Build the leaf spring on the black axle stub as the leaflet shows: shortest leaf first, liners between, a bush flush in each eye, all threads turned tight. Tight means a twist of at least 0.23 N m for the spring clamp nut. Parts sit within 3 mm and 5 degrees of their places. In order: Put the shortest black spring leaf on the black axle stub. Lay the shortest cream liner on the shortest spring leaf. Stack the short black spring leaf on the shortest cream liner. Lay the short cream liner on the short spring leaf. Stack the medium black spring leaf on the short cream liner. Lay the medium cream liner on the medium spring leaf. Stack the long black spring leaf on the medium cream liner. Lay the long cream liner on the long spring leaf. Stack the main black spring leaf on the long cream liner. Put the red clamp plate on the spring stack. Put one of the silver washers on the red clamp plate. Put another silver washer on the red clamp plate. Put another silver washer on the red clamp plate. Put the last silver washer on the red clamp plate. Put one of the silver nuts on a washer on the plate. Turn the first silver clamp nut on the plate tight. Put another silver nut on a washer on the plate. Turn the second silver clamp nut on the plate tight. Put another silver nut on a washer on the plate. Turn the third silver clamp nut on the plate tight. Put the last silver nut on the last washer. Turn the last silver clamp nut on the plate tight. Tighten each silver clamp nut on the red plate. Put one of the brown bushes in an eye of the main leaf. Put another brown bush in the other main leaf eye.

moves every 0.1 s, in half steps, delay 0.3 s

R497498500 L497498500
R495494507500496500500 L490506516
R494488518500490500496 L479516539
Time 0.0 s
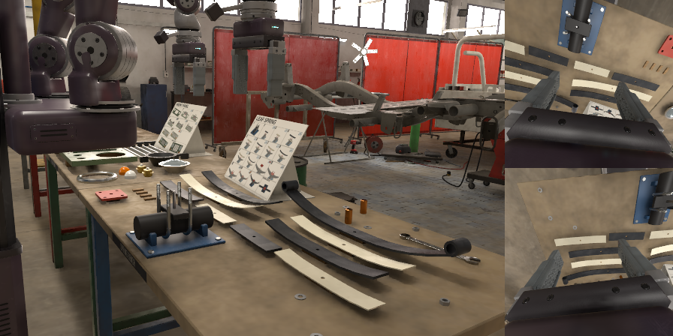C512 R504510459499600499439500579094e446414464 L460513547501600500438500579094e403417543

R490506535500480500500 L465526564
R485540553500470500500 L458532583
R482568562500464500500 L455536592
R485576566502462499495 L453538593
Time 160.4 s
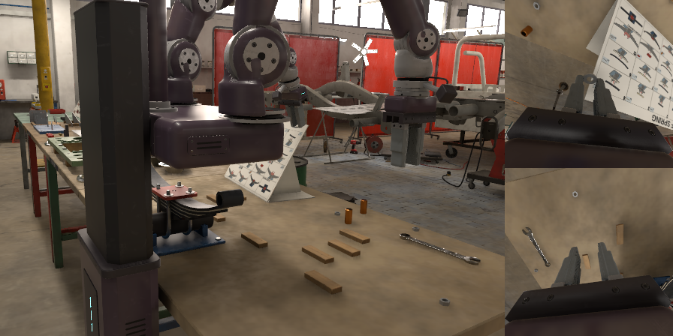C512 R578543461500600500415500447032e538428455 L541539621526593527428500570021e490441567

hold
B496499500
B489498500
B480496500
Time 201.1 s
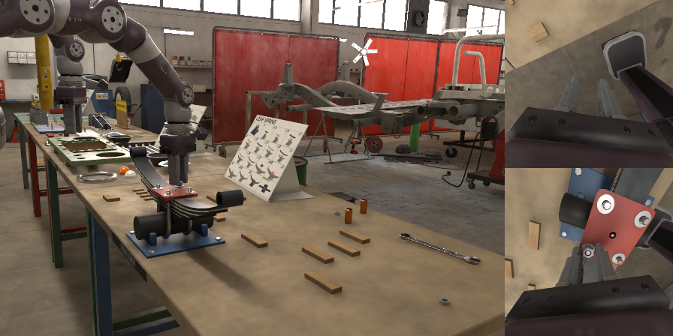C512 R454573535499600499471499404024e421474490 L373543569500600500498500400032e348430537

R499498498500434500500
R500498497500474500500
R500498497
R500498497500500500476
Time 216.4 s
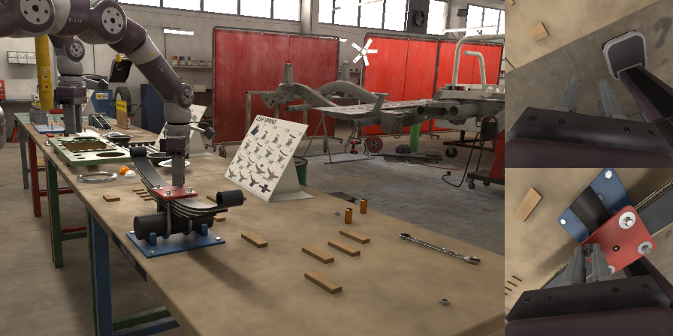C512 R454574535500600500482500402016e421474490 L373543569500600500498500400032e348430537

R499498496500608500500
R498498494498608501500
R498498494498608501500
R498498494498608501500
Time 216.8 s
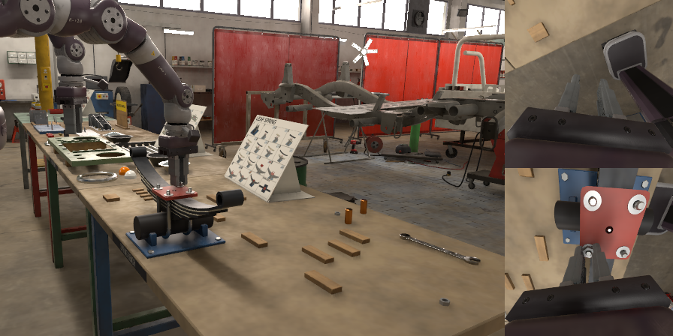C512 R454574535500600500418500443016e421474490 L373543569500600500498500400032e348429537

R498498494500608503500
R496498493500608503500
R495498494498610501500
R495498494498608501500
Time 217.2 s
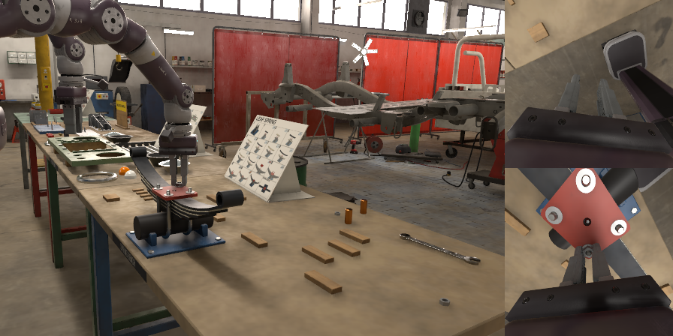C512 R455574535500600500400500507016e421474490 L373543569500600500498500400032e348429537

R495498494500608503500
R495498494500608503500
R493498495500608503500
R493498495500608503500
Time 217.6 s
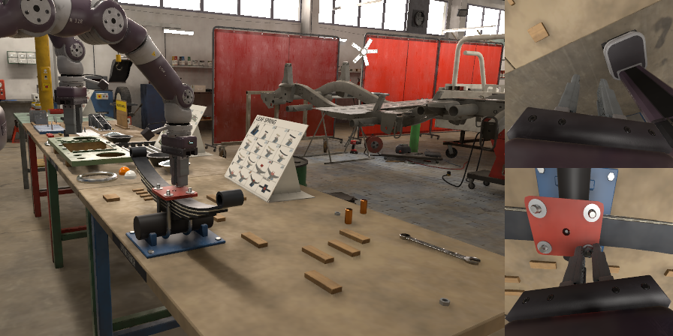C512 R455574535500600500442501581016e421474490 L373543569500600500498500400032e348429537

R493498495500608503500
R495498497500608503500
R493498498498608501500
R493498498500610500500
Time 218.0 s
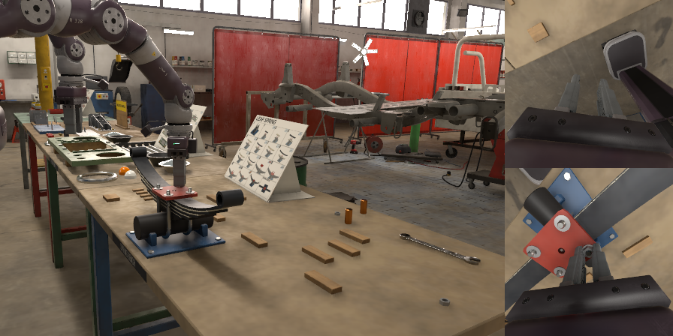C512 R455574534500600500506500600016e421474490 L373543569500600500498500400032e348429537

R493498498501604502500
R494498500501566502500
R496498498501528502500
hold
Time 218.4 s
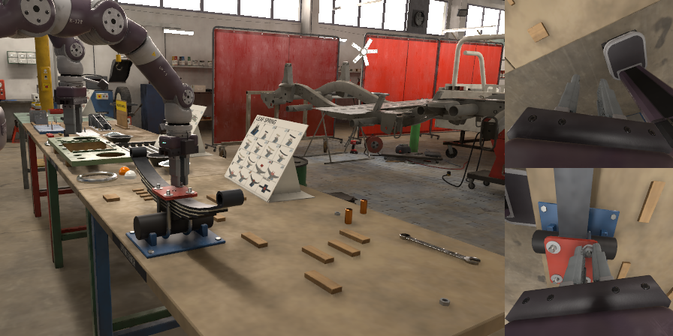C512 R455574534500600499574500568016e421474490 L373543569500600500498500400032e348429537

hold
R496498498500516500500
R494498500500530500500
R494498500498538501500
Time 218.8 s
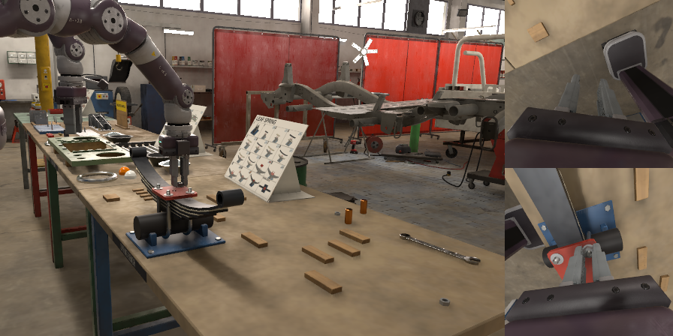C512 R455574534500600500590500543016e421474490 L373543569500600500498500400032e348430537

R496498498501538502500
R496498498501538502500
R496498498501536502500
R496498498498524501500
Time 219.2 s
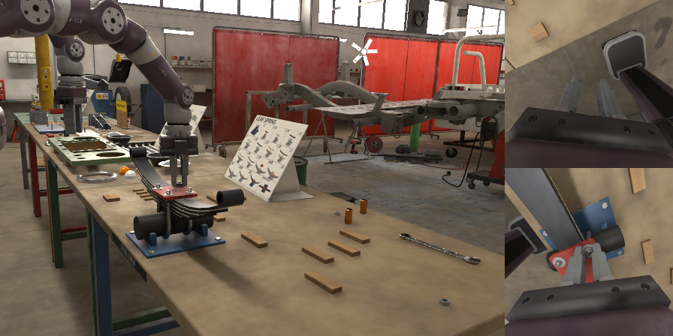C512 R455574534500600499597500525017e421474490 L373543569500600500498500400032e348430537

R496498498500512500500
hold
hold
R496498498500502500511
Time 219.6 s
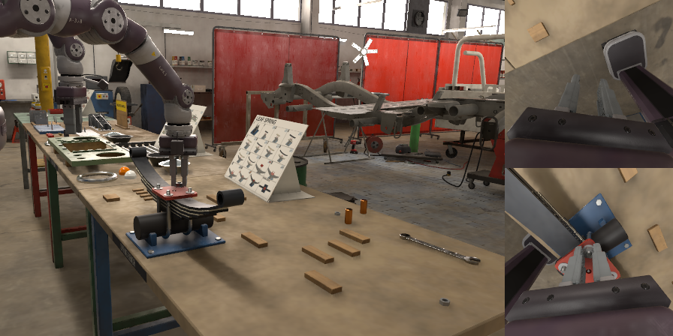C512 R455574534500600499600500506018e421474490 L373543569500600500498500400032e348430537

Re507498505
R497492497
R499470496
R502444490
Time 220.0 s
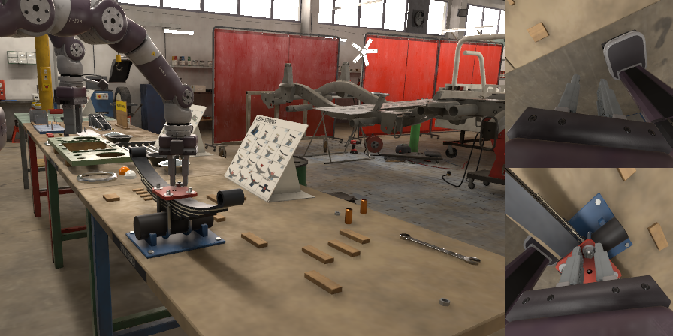C512 R454574535500600500600500504029e421474490 L373543569500600500498500400032e348429537

R513440457
R525452418
R532466393
R537474387498500501503
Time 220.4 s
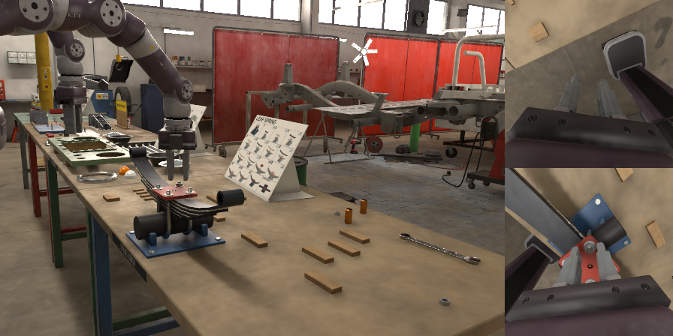C512 R454569534500600500600500504029e420469489 L373543569500600500498500400032e348430537

R537476384
R536476388
R534476386
R536476385
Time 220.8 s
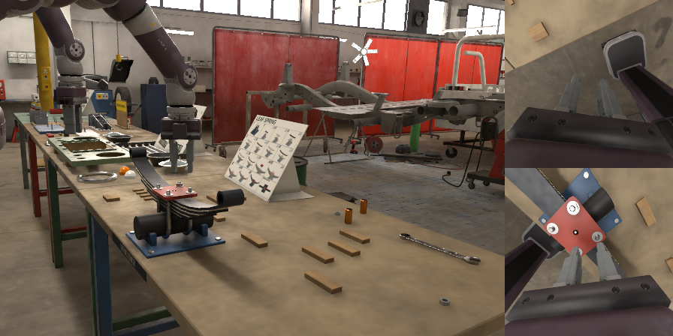C512 R461560512500600500600500504032e425454475 L373543569500600500498500400032e348430537

R536478385
R536478385
R536480385499498498503
R536484385
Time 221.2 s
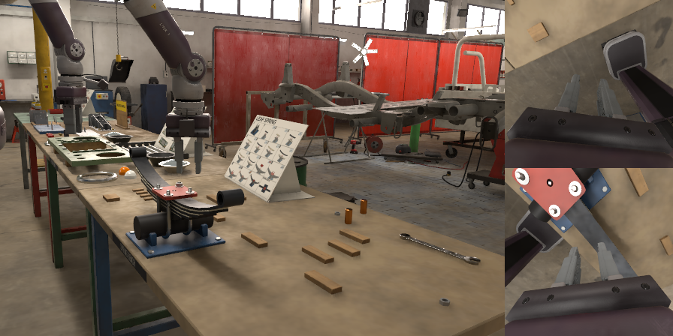C512 R468556493500600500600500504032e428448465 L373543569500600500498500400032e348430537

R536490385
R536498385
R536518388
R535538393
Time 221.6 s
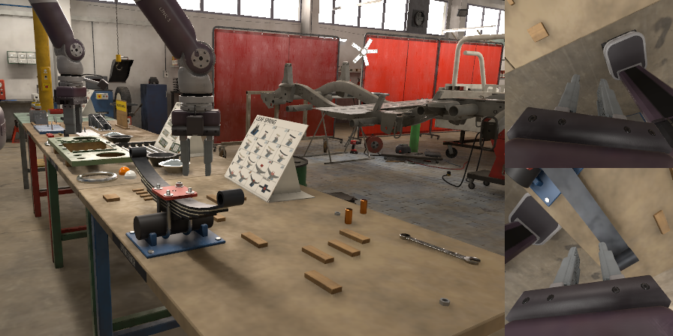C512 R475552469500600501600500504035e431443451 L373543569500600500498500400032e348430537

R532558402
R528572410497500500503
R525578415
R526580417499500498504
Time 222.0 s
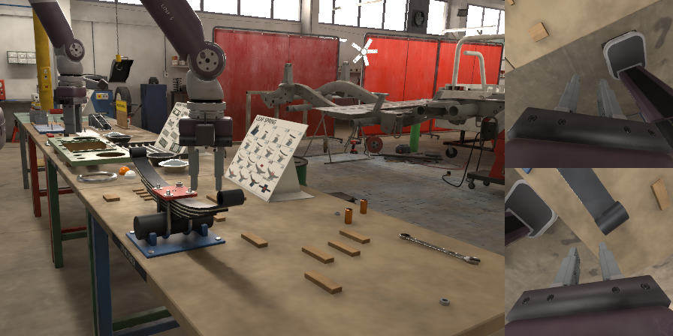C512 R483557445500600501600500505035e438449436 L373543569500600500498500400032e348430537

R525582415
R526582414
R526580417497500497500
R526578420
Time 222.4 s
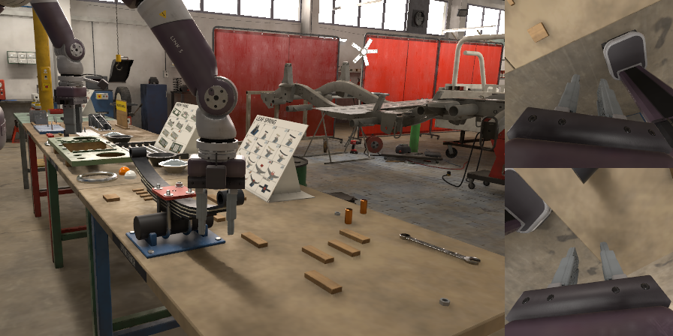C512 R489573427499600501600501504039e447463427 L373543569500600500498500400032e348430537

R521568429
R516554442e514560464 Le500500500
R508530467
hold
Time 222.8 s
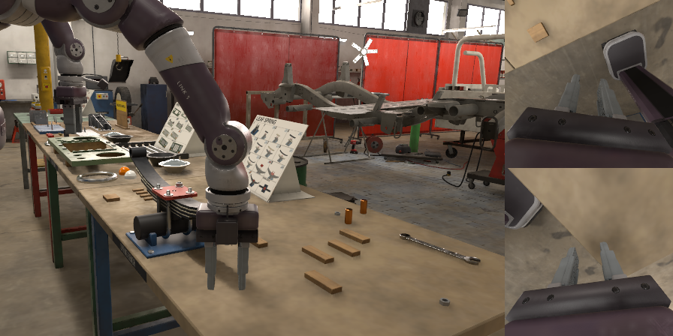C512 R494588413499600500600501504039e450476419 L373543569500600500498500400032e348430537

hold
R498498501
hold
B500499500
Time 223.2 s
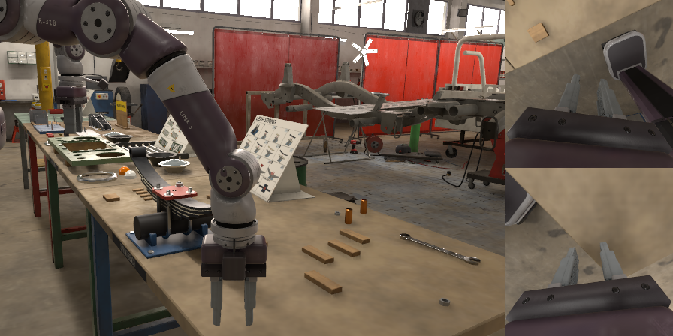C512 R496595405499600500600501504039e452484414 L373543569500600500498500400032e348430537

B502491500
B505477501
B506467502
B506467502
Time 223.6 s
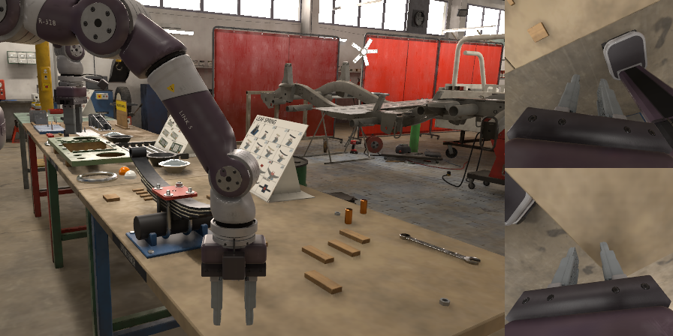C512 R496595405500600500600500504039e453484413 L373543569500600500498500400032e349430536

B504479501
hold
hold
hold
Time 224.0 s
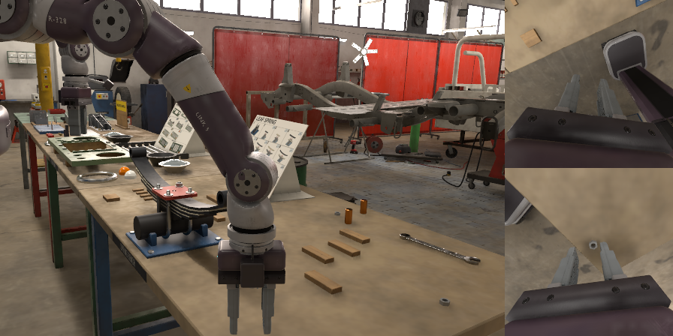C512 R506596395499600500600501505039e461484405 L382543559499600501498501400032e357430527

hold
hold
hold
hold
